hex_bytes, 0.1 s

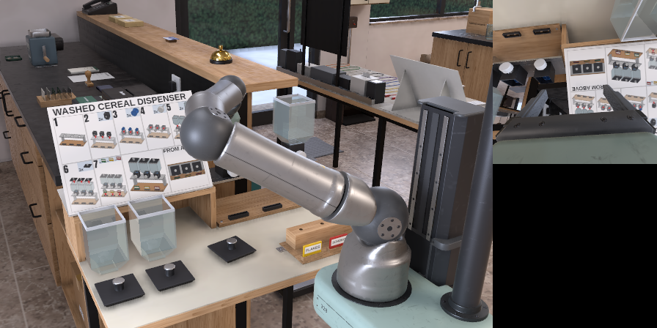R -106 498 1412, -31 76 57, -88 0 -47, 110. Base. Camera 809, 0 38 93, 100 0 0

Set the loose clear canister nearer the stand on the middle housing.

87A91E81E800800800006800800800
